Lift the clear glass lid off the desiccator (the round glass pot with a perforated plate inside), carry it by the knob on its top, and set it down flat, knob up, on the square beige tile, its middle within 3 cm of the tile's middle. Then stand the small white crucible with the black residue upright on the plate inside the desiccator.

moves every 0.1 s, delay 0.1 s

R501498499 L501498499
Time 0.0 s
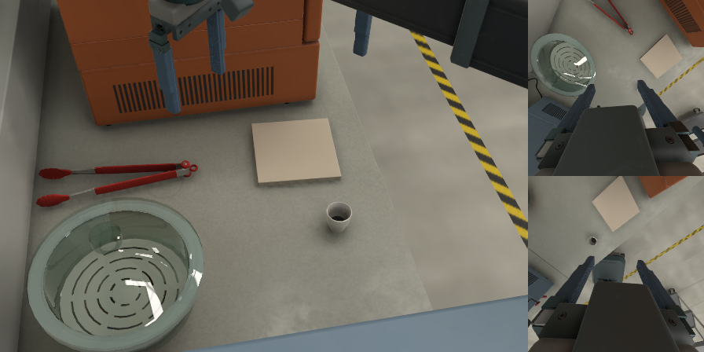C549 R538633427500600500558500581080e561570415 L476633398500600500557501582080e497570383

R504498500 L500498498502499502500
R509498501500501500500 L497498496504497505500
R515498501 L495497491506495508500
R520498501500502500500 L492495487507494511500
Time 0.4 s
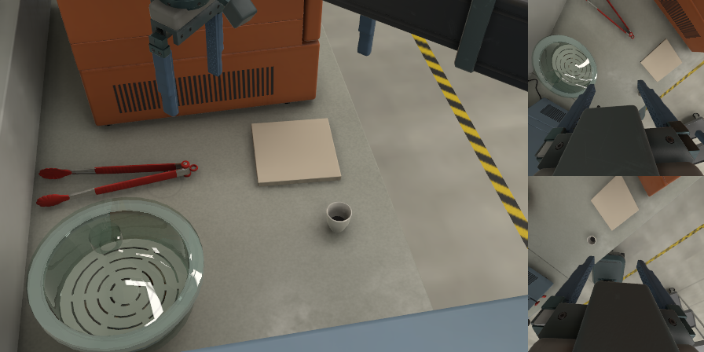C549 R540633427500600500559500581080e562570415 L475632396495600503555500584080e499570381

R523498501500503500500 L490493484508493513500
R523498501 L488491483508493514500
R522498501500502500500 L488489481507492514500
R522498501500502500500 L489487480507492514500
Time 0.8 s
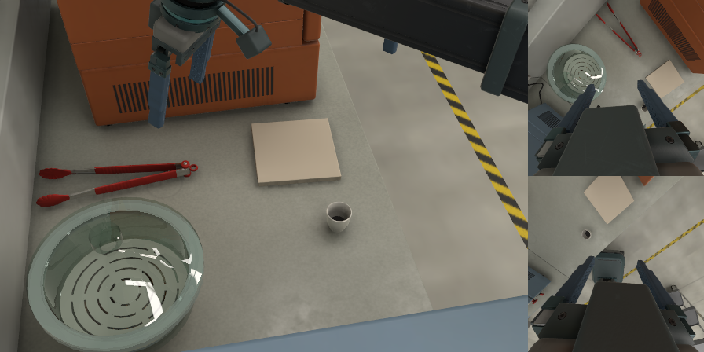C549 R550632427500600500561500579080e571570415 L470630389475596513546500589080e506570369

R523498501500502500500 L490485478506493515500
R523498500500502500500 L490483476506493515500
R523498499500503500500 L491482475506493515500
R523499499 L492480474505493515500
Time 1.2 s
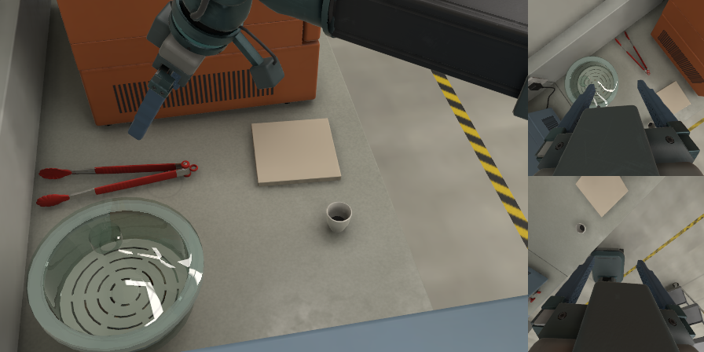C549 R561632428500600500564500576080e582570415 L464623378450585518534500594080e518570354

R522499499500502500500 L494478473505492515500
R522498499500503500500 L495477471504492515500
R523498499 L497475469504493515500
R523499498501502500500 L498474468504493516500
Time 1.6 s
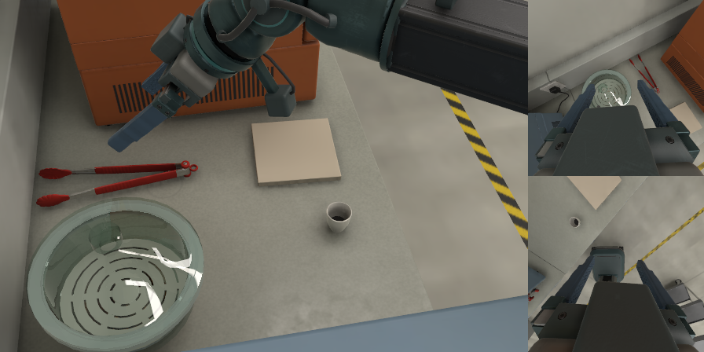C549 R569632428500600500567500574080e589570414 L462615367433572517525500597080e525570346

R520499497501502500500 L500476471503493514500
R515499498500502500500 L501480478501495510500
R509498499 L501487487501497506500
L501494494
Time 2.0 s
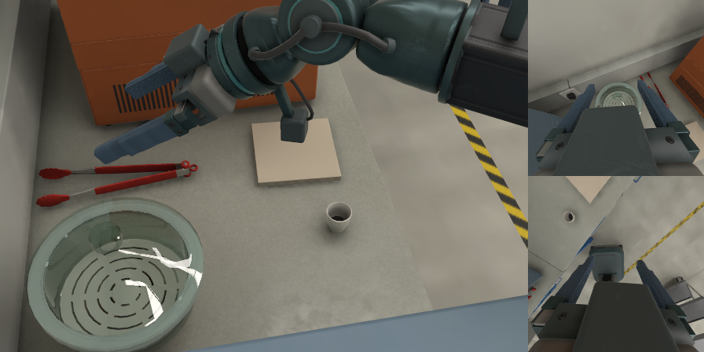C549 R576632427500600500569500573080e597570412 L461606356420558514517500599080e534570338

L501497498500499501500
R501499500 L501498500
hold
hold
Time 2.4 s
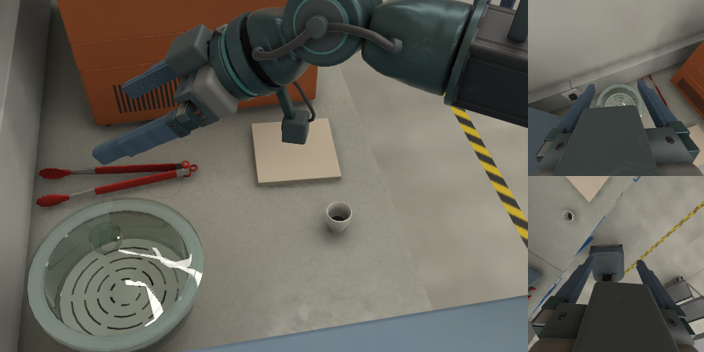C549 R577632427500600500569500573080e598570412 L461606356419557513516500599080e535570337

hold
hold
R502499499
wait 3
R501500499 L501499499
R501503499e500504500 L501503499e500504500
R501508499e500509500 L501508499e500509500
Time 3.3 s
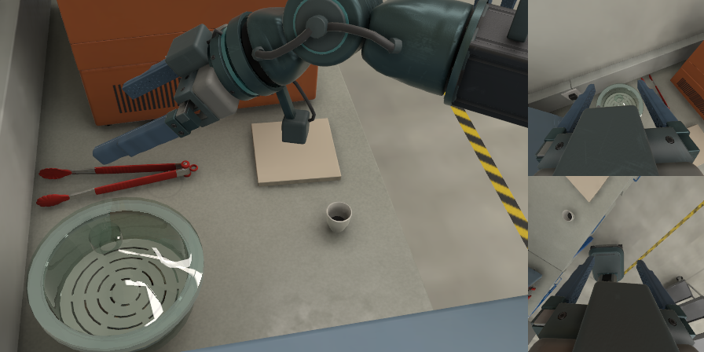C549 R577633427500600500569500573080e598570412 L461606356419557513516500599080e535570337

R501513499e500514500 L501513500e500514500
R501517500e500518500 L501517500e500518500
R501522500e500520500 L501521499e499520500
R501526500e500522500 L501525499e498522500
